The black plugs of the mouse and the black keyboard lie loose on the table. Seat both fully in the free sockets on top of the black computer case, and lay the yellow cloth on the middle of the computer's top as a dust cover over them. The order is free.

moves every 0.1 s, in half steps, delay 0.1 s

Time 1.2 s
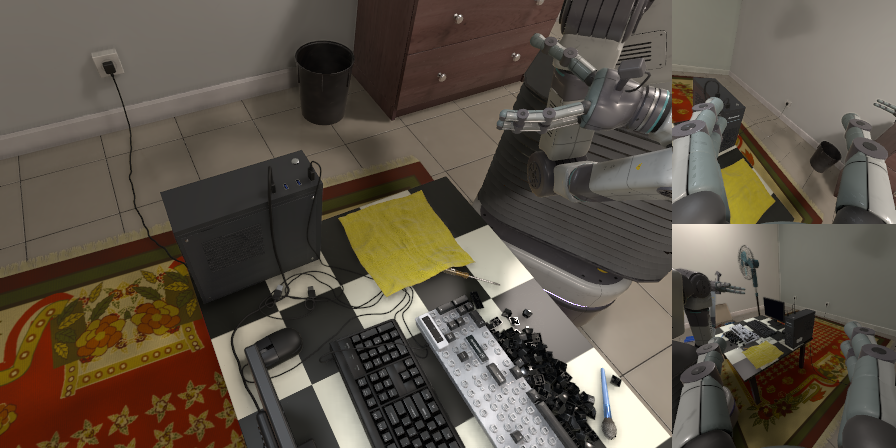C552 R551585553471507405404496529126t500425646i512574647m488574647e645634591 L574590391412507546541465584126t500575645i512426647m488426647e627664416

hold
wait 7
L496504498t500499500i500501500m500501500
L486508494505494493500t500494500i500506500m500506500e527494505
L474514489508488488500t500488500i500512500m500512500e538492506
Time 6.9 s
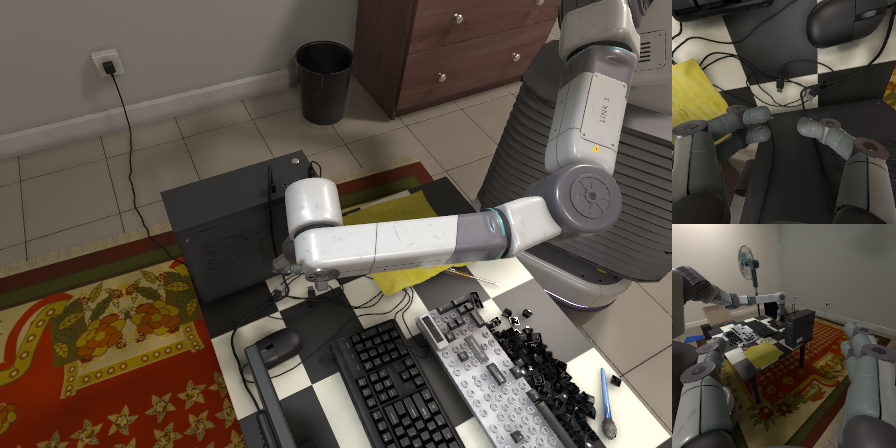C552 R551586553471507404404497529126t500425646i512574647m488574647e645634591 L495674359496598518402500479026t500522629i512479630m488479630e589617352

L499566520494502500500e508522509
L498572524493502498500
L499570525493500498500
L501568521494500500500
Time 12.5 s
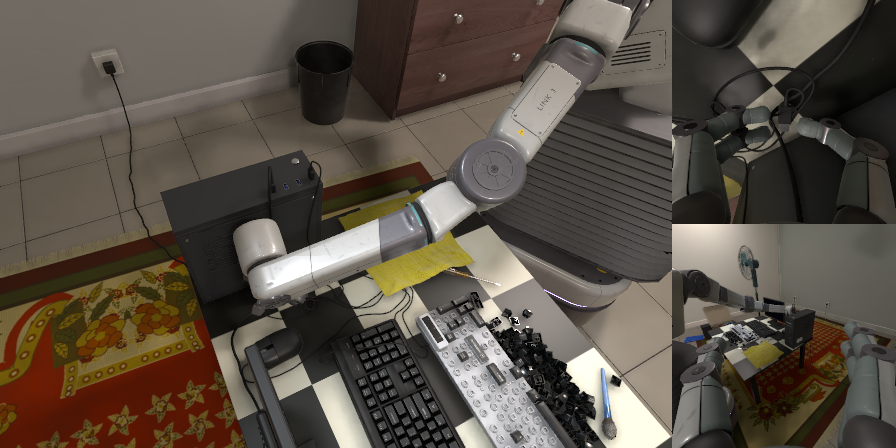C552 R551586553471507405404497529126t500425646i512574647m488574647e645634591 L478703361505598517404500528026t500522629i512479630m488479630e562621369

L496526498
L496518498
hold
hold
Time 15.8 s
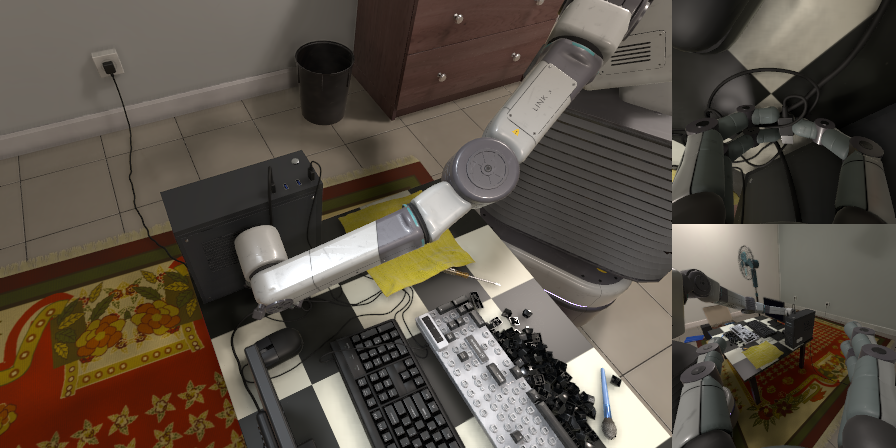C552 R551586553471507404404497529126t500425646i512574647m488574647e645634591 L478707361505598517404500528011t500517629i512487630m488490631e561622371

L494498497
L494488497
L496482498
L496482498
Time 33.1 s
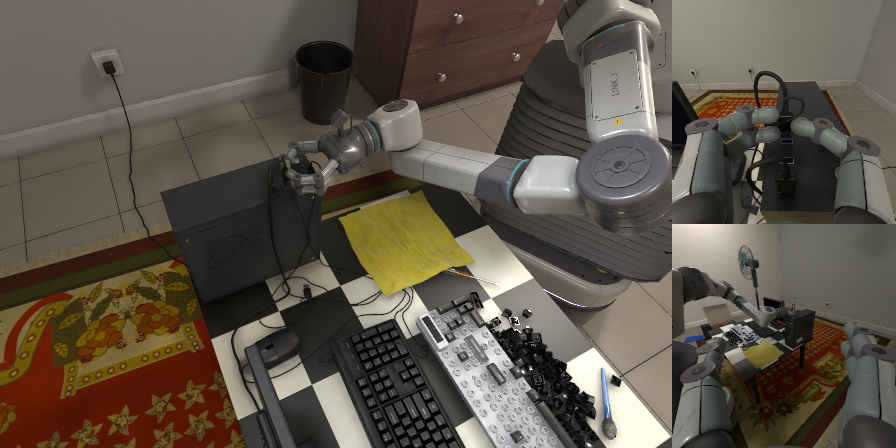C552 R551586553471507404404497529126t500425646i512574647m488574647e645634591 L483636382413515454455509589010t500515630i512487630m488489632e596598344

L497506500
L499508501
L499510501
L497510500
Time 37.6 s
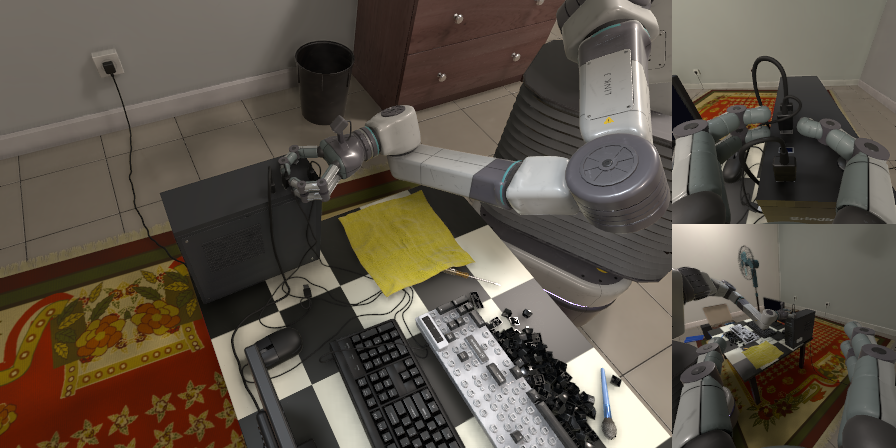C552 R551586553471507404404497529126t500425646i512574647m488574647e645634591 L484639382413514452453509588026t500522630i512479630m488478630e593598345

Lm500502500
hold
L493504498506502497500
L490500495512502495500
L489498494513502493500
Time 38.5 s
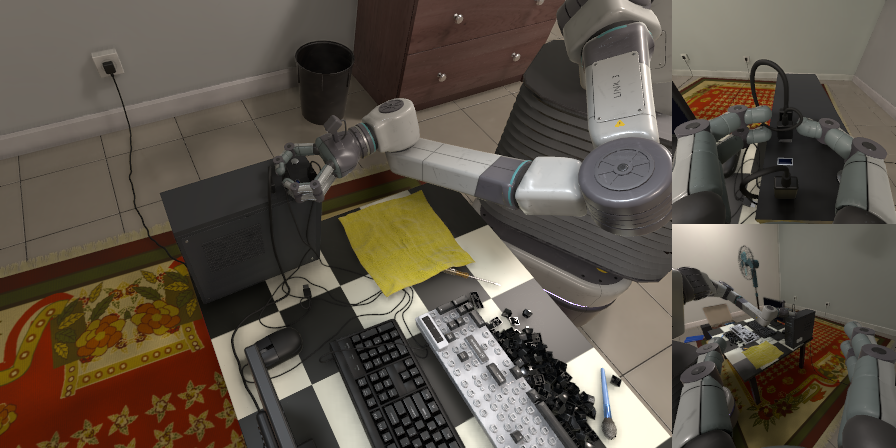C552 R551586553471507404404497529126t500425646i512574647m488574647e645634591 L481638381413523456455502589024t500521630i512480631m488480630e597599344

L497504497501500499500
hold
L497504500
hold
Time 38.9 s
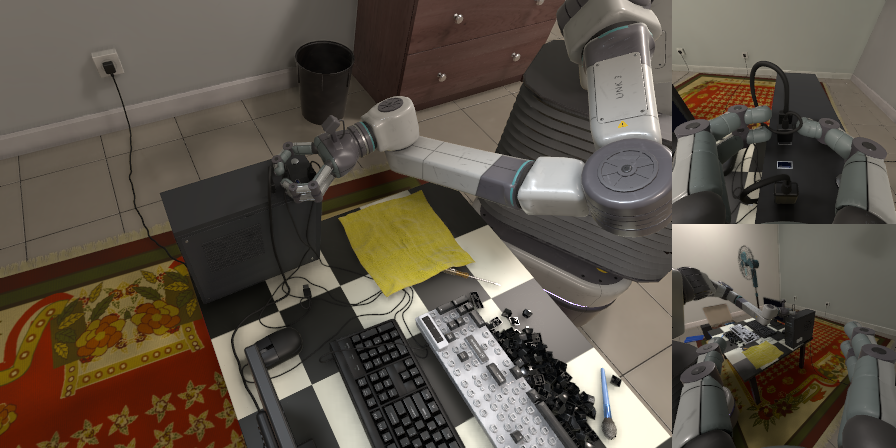C552 R551586553471507404404497529126t500425646i512574647m488574647e645634591 L481638381413524457456501590024t500521630i512480631m488480630e598599344

Lt500496500i500506499m500505500
hold
Lt500496500m500505500
Lt500497500i500505500m500505500
Lt500497500i500505500m500505500
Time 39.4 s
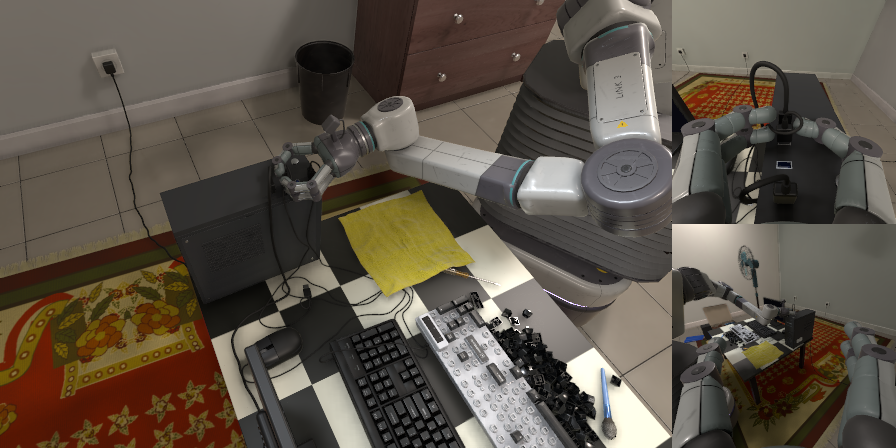C552 R551586553471507404404497529126t500425646i512574647m488574647e645634591 L481638381413524457456501590016t500518630i512485630m488484630e597599344

Lt500499500m500505500
Lt500502500i500505500m500499500
Li500505500m500499499
Li500505500
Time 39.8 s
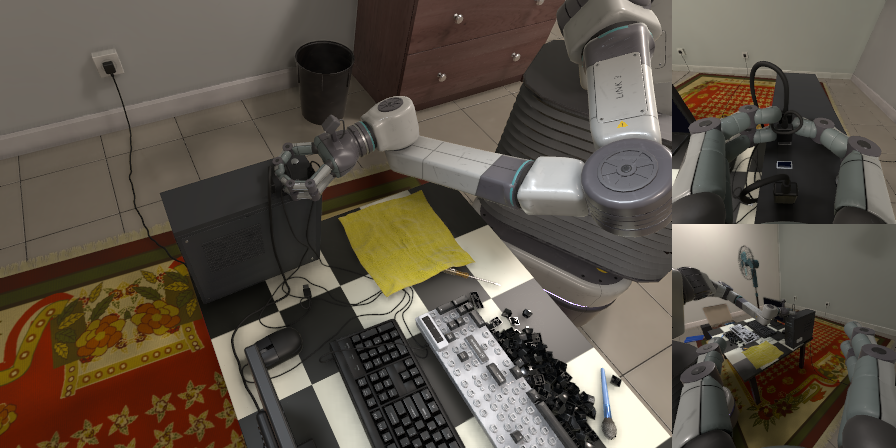C552 R551586553471507404404497529126t500425646i512574647m488574647e645634591 L481638381413524457456501590011t500517630i512490630m488487631e597599344

Li500505500
Li500505500
Li500505500
Lt500497499i500500499
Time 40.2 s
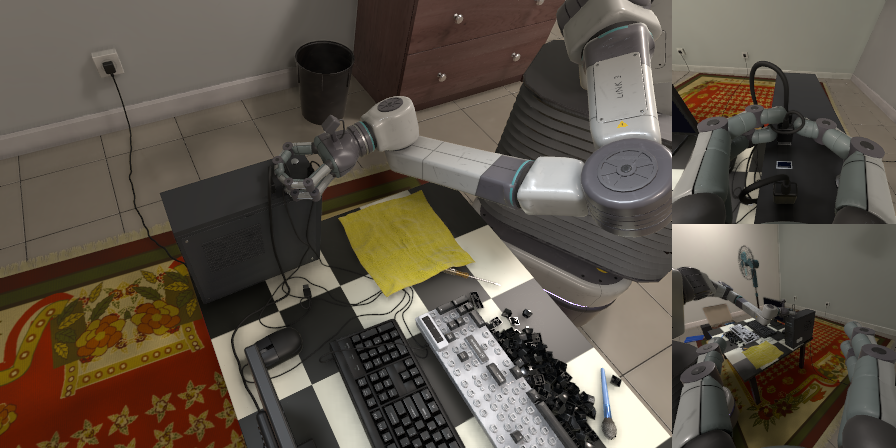C552 R551586553471507404404497529126t500425646i512574647m488574647e645634591 L481638381413524457456501590011t500518630i512495631m488485630e597599344

Lt500491496i500503497m500505498
Lt500488495i500506496m500507497
Lt500492496i500505497m500506498
Lt500492496i500506497m500507498
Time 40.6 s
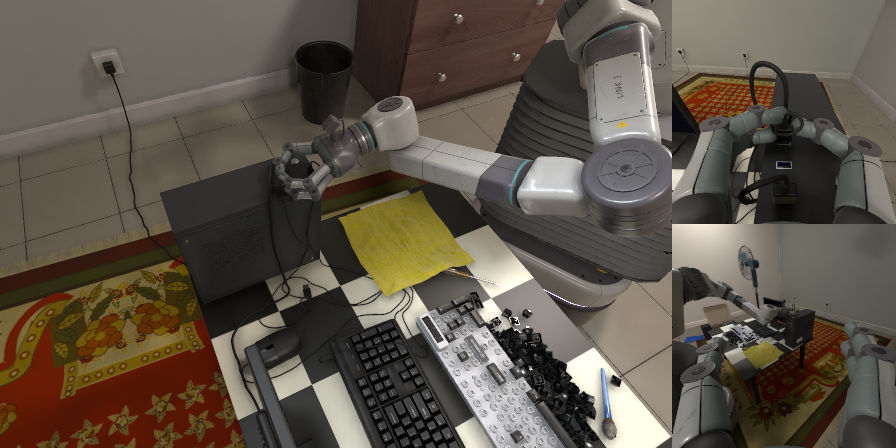C552 R551586553471507404404497529126t500425646i512574647m488574647e645634591 L481638381413524457456501590006t500515629i512497630m488487630e597599344

Lt500490495i500507496m500508497
Lt500489494i500508495m500509496
Li500508496
hold
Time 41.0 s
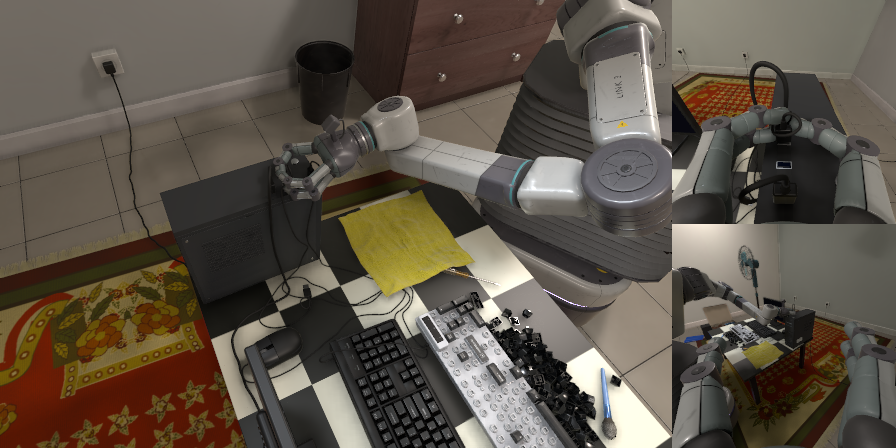C552 R551586553471507404404497529126t500425646i512574647m488574647e645634591 L481638381413524457456501590004t500514629i512498630m488487630e597599344

hold
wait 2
L497508500
L497512500
L497516500t500489493i500508495m500511495
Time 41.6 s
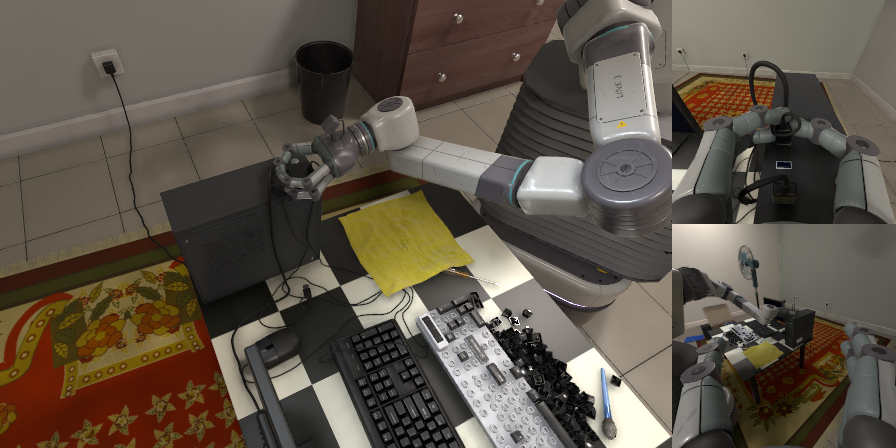C552 R551586553471507404404497529126t500425646i512574647m488574647e645634591 L481638381413524457456501590003t500513629i512499630m488487630e597599344

L497520500t500487493i500509495m500512495
L497522500t500486492i500510494m500513494
L499524499t500486491i500510493
L499526499m500514493
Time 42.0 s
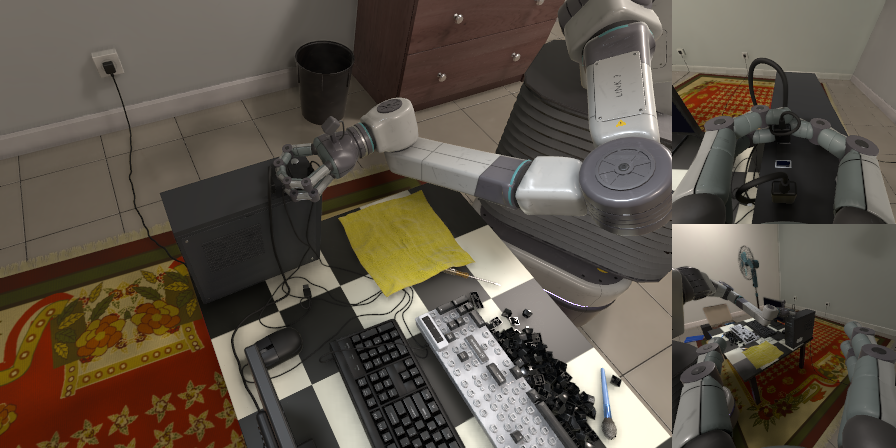C552 R551586553471507404404497529126t500425646i512574647m488574647e645634591 L481639381413524457456500590002t500512628i512500629m488486630e596599344

L499524499
L499522499
L499522499
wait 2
L499512499
L499502499
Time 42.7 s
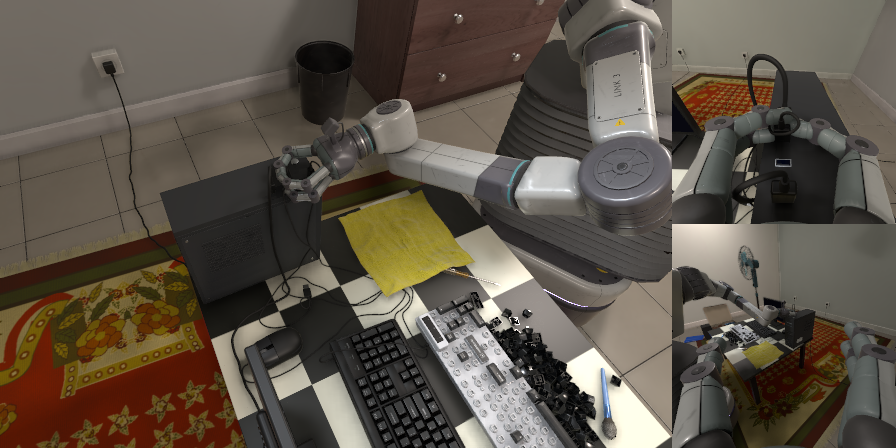C552 R551586553471507404404497529126t500425646i512574647m488574647e645634591 L481639381413524457456501590002t500512628i512500629m488486630e596599344

L499502499
L499502499
hold
hold
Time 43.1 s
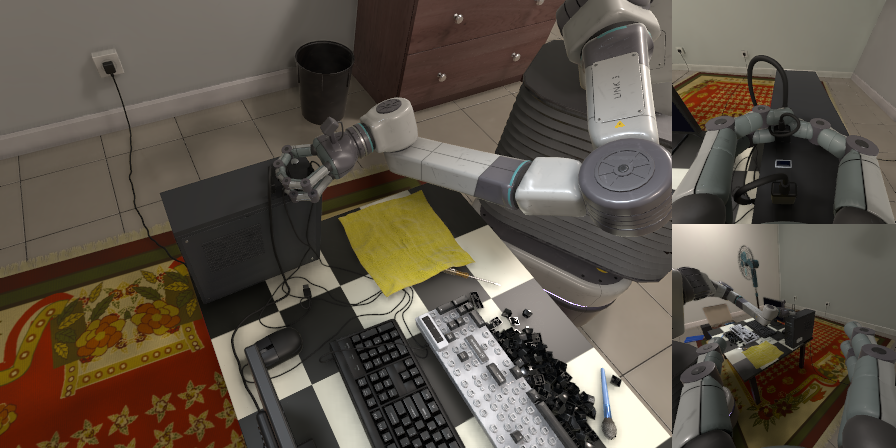C552 R551586553471507404404497529126t500425646i512574647m488574647e645634591 L481639381413525457456501590001t500512628i512501629m488486630e597600344

hold
L499502499
L499500499
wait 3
L500498500
L500496500
hold
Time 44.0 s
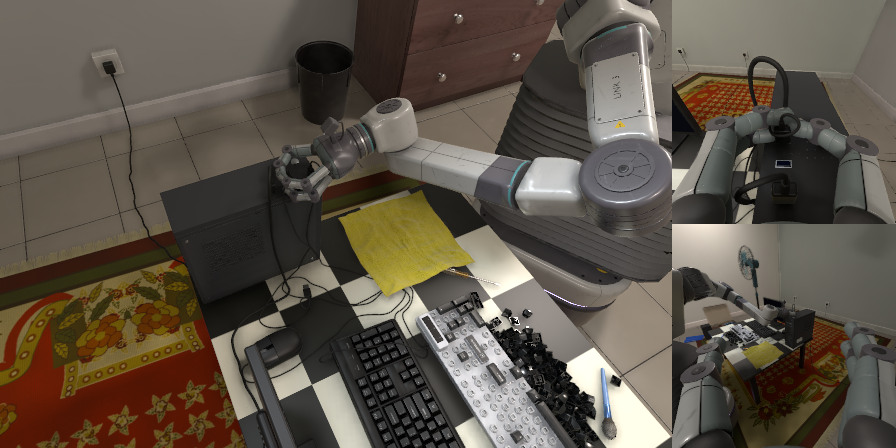C552 R551586553471507404404497529126t500425646i512574647m488574647e645634591 L481639381413524457456501590001t500512628i512501629m488487630e597600344

hold
hold
L499498499t500488493i500506495m500512494
L499500499t500498498i500493500m500503498
Lt500509501i500483502m500492500
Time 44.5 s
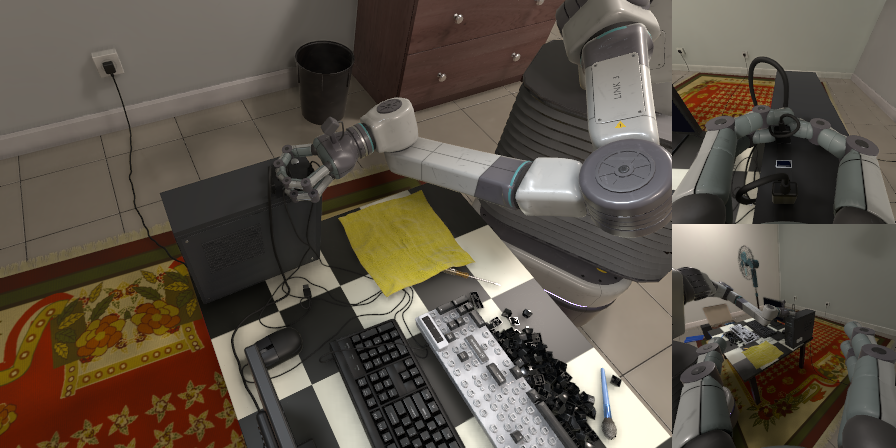C552 R551586553471507404404497529126t500425646i512574647m488574647e645634591 L481639381413524457456501590001t500512628i512501629m488487630e597600344

Lt500514502i500478501m500489500
Lt500515502i500480500m500488500
Lt500509502i500486501m500492501
Lt500503501m500497501
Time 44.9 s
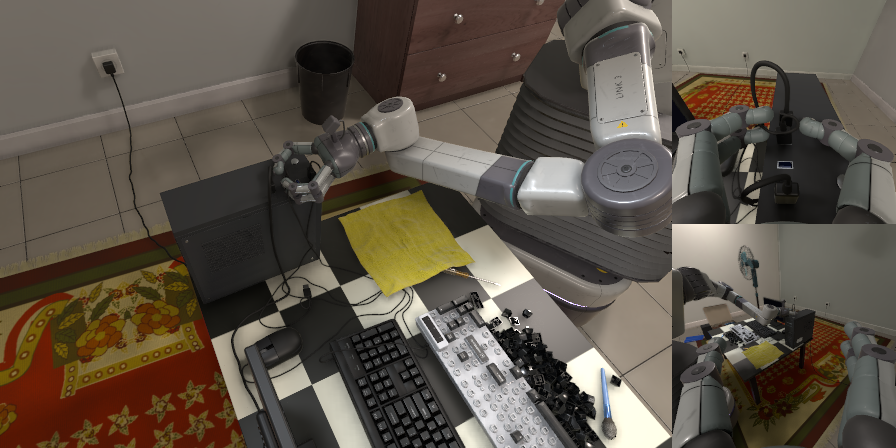C552 R551586553471507404404497529126t500425646i512574647m488574647e645634591 L481638381413524457456501590031t500526630i512480630m488476630e597600344

Lt500499500i500497501
Lt500498499
Lt500499499
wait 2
L500504500t500503500i500497500m500498500
L501504499t500508501i500492501m500492501
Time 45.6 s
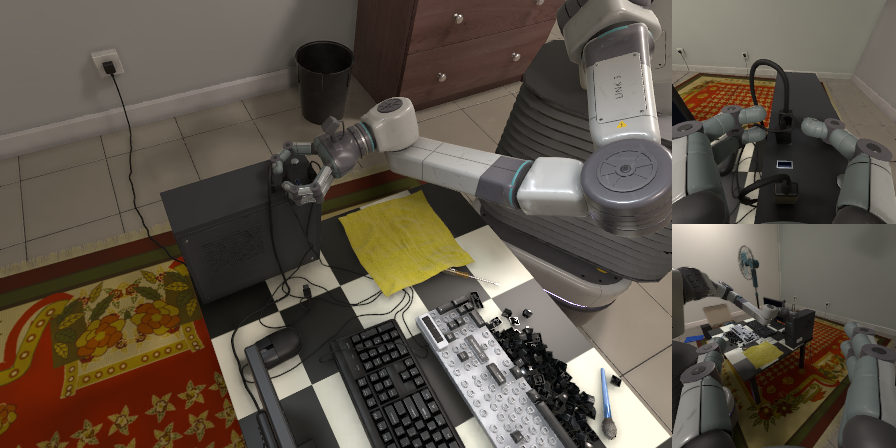C552 R551586553471507404404497529126t500425646i512574647m488574647e645634591 L481638381413524457456501590034t500526630i512475631m488475631e597600344

L504502499t500511507i500487508m500489507
L504500499t500510507m500490507
L506500497m500493506
L509500498
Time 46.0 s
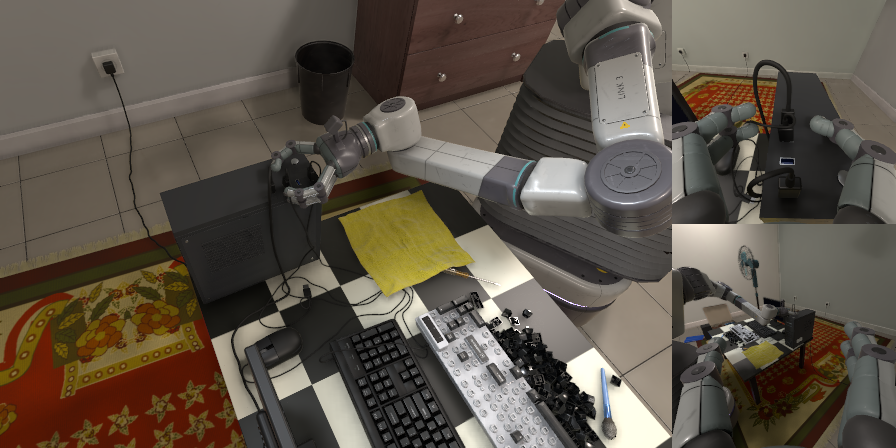C552 R551586553471507404404497529126t500425646i512574647m488574647e645634591 L482638381413524457456501590057t500537636i512463638m488464637e599600344

L510500499
L510500499
L510500496m500499500
L507500496
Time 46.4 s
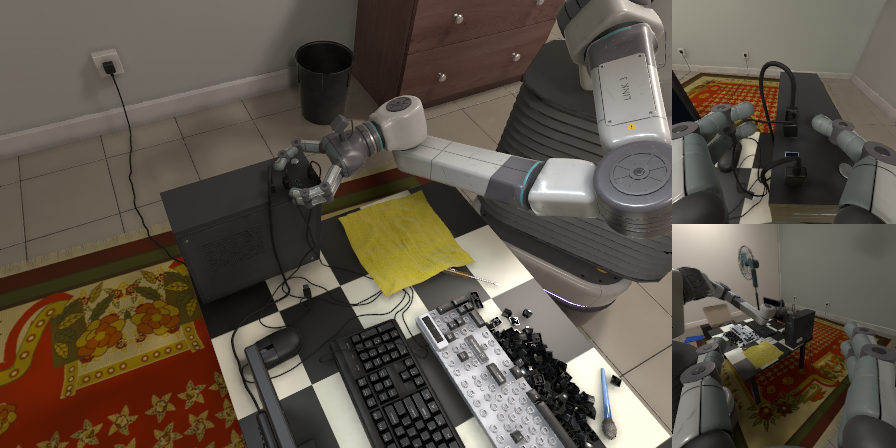C552 R551586553471507404404497529126t500425646i512574647m488574647e645634591 L485637380413524457456501590059t500539637i512462639m488463639e601600344

Lt500501500
hold
hold
L508502503
L518500508m500499500
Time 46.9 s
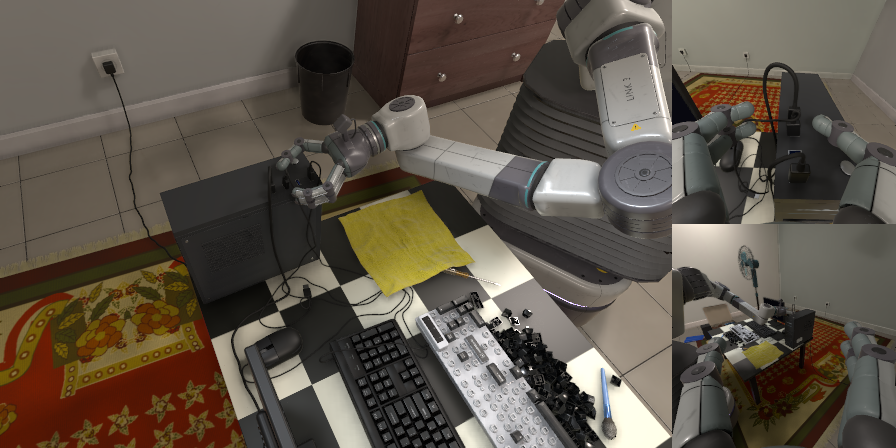C552 R551586553471507404404497529126t500425646i512574647m488574647e645634591 L486637380413524457456501590060t500539637i512462639m488462639e603600344

L526498511
L528498512
L526500511
L521500508
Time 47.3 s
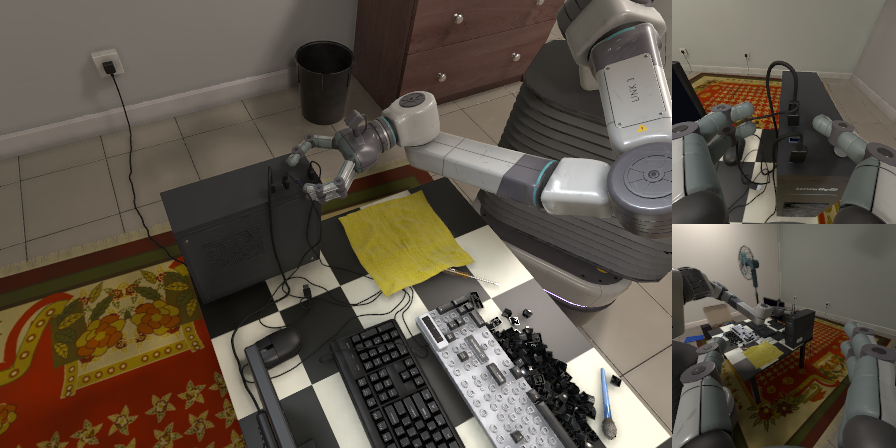C552 R551586553471507404404497529126t500425646i512574647m488574647e645634591 L491636382413524457456501590060t500539637i512462639m488462639e606600343

L510502505
hold
hold
hold
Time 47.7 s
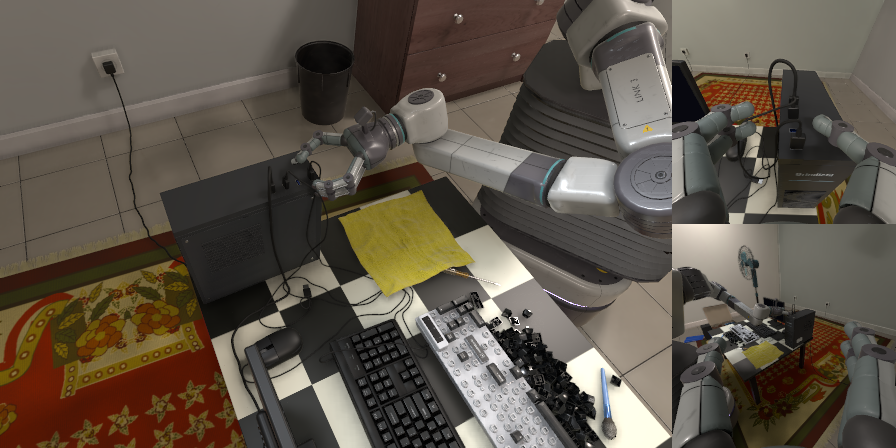C552 R551586553471507404404497529126t500425646i512574647m488574647e645634591 L494635383413524457456501590060t500540637i512462639m488462639e608599343

hold
hold
L500502500
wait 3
L509508498500506500500m500498500
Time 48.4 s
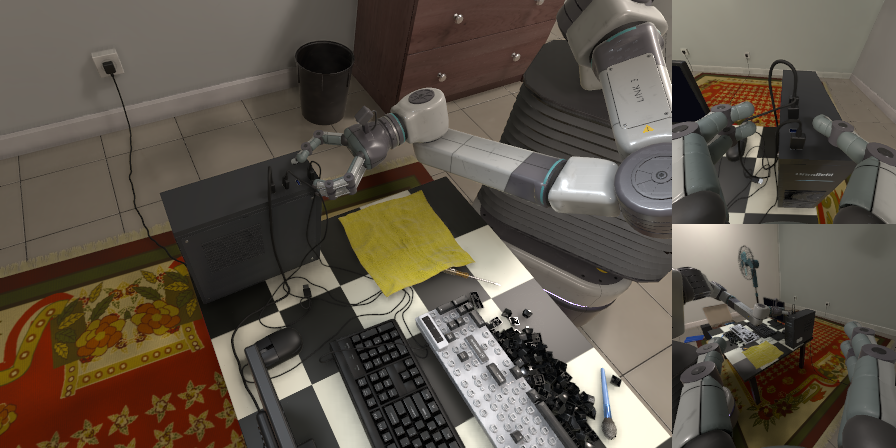C552 R551586553471507404404497529126t500425646i512574647m488574647e645634591 L494635383413524457456501590060t500540637i512462639m488462639e608599343

L521512499499512499500
L533514500499516499500m500499500
L534514501497518500500
L530516500497518500500m500501500
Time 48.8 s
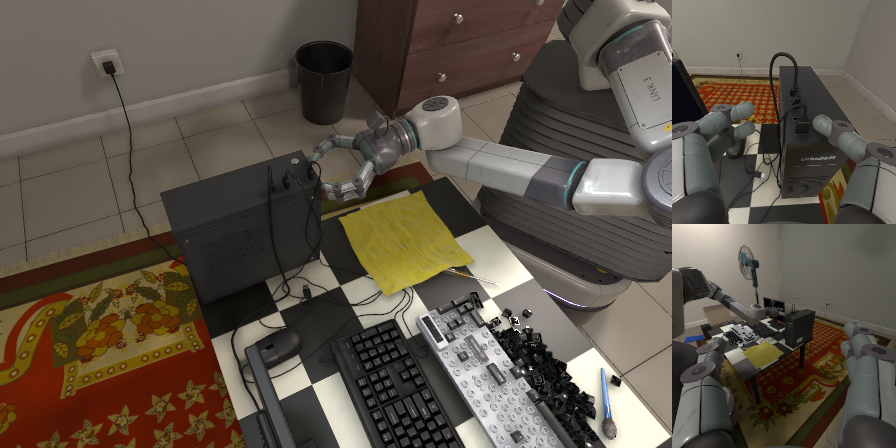C552 R551586553471507404404497529126t500425646i512574647m488574647e645634591 L500637384410524465464502593061t500540637i512462639m488461638e616597343

L523514498499514499500
L511508498499508499500
L503504500
hold
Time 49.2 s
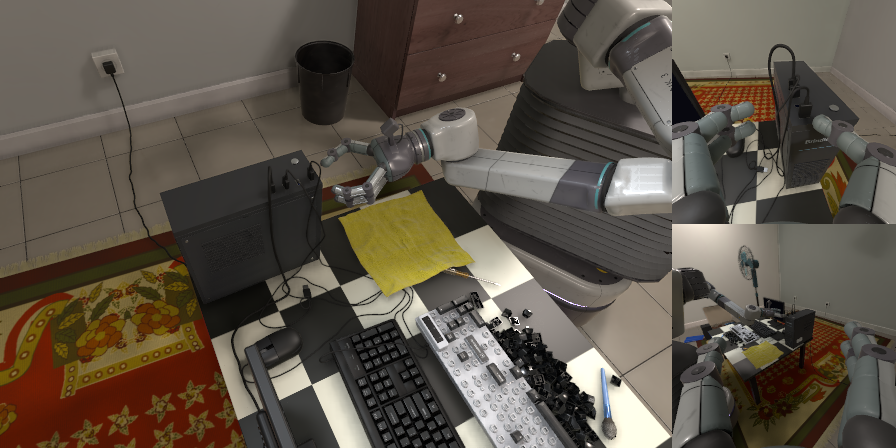C552 R551586553471507404404497529126t500425646i512574647m488574647e645634591 L504638384407524472472503596061t500540637i512462639m488462639e625594344

hold
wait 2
L500506489508504500500t500496496i500505493m500506493
L504510477517510501500t500489492i500511492m500511492
L507512469524514500500t500488493i500512493m500512493
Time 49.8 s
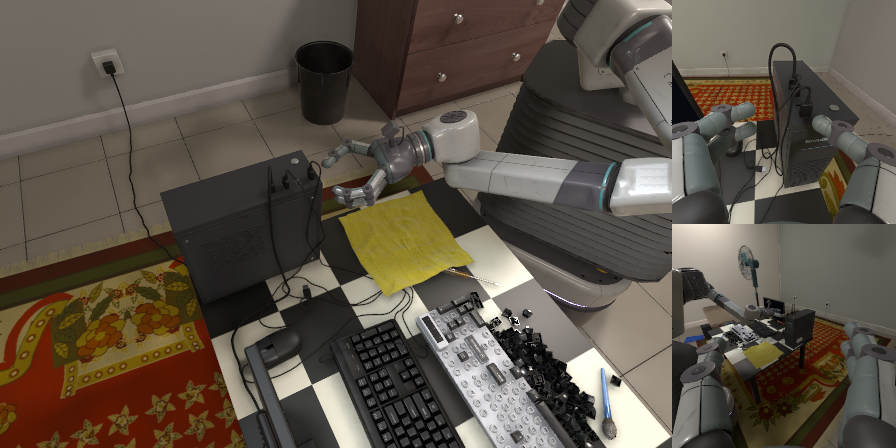C552 R551586553471507404404497529126t500425646i512574647m488574647e645634591 L504638382407525475474499596055t500537635i512465636m488465635e627594344

L508512465527516500500i500511497m500510497
L510512464530518500500i500506499m500506499
L510514458533518500500t500498500i500505500m500505500
L512516457534518498500t500498500i500504500m500504500
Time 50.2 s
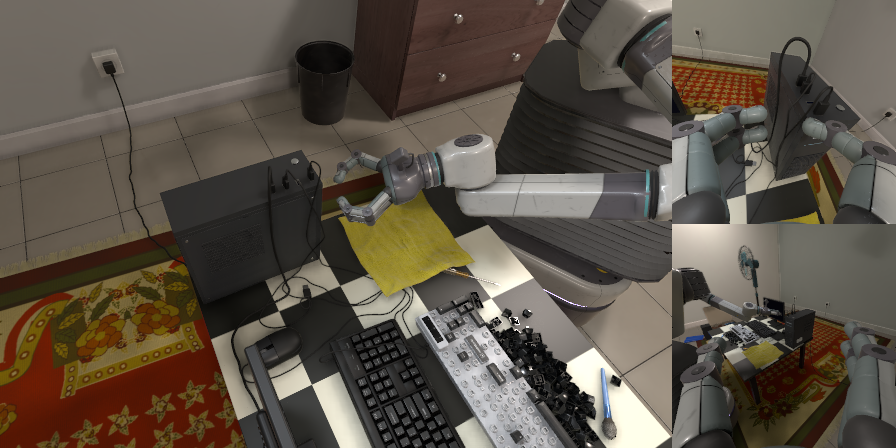C552 R551586553471507404404497529126t500425646i512574647m488574647e645634591 L506640375404528491485479597034t500527629i512476631m488476631e642594349

L511518459534518498500t500496500
L506522465533516491500t500495499i500501499m500501499
L497526470530514483500t500492497i500503498m500503498
L487528480526508476500t500497500i500501500m500501500
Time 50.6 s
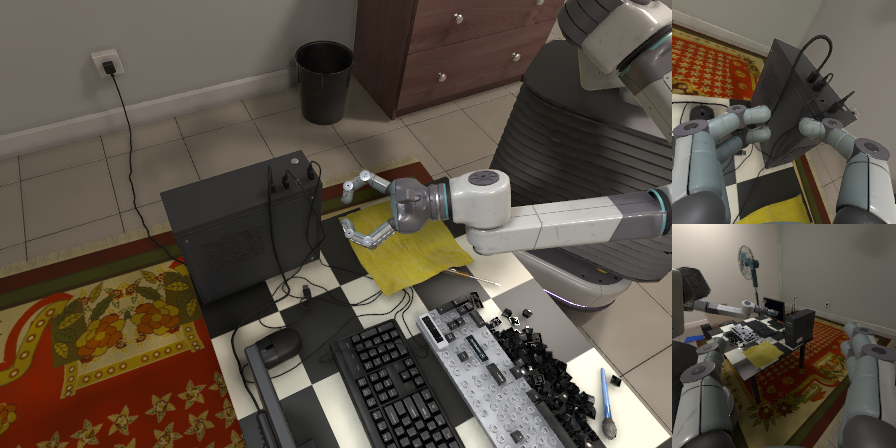C552 R551586553471507404404497529126t500425646i512574647m488574647e645634591 L509644368406532510495457590026t500523629i512479630m488479630e655610360

L482532487522502468500t500498499i500504499m500504499
L479532492518500467500t500501502i500500501m500500501
L478534493517500465500t500501501
L478536491518500464500
